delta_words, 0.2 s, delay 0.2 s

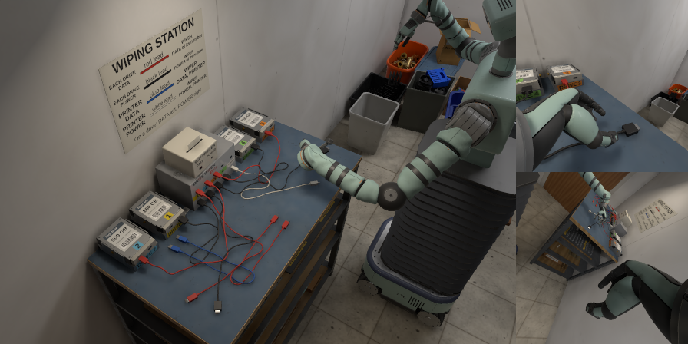R 607 900 1633, -9 98 15, -84 0 -54, 19, tips 12 17 104, 12 61 105, 6 36 62. L 218 1078 1179, 56 67 48, 65 0 -76, 21, tips 12 -16 104, 12 -63 105, 5 -37 63. Base. Camera 1132, 0 71 70, 100 0 0

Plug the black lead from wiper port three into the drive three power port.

R right 0 tipaway 0t500500500i500500500m500500500 L right 14 down 7 away 12 tipaway 0 close 1t500500500i500500500m500500500 B500500500
